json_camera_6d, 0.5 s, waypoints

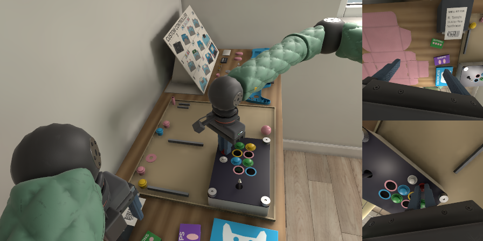R 136 87 766, 11 75 65, -61 -46 64, 11. L -111 204 409, 12 75 65, 52 -60 60, 110. Base. Camera 1447, -11 -75 -65
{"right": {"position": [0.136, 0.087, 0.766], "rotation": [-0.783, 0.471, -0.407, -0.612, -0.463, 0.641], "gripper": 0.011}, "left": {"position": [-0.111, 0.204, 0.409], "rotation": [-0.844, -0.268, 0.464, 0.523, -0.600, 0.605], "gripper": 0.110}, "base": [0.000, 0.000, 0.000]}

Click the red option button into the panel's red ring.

{"right": {"position": [0.136, 0.085, 0.764], "rotation": [-0.782, 0.471, -0.407, -0.612, -0.462, 0.642], "gripper": 0.000}, "left": {"position": [-0.111, 0.203, 0.408], "rotation": [-0.844, -0.268, 0.464, 0.523, -0.601, 0.605], "gripper": 0.110}, "base": [0.000, 0.000, 0.000]}
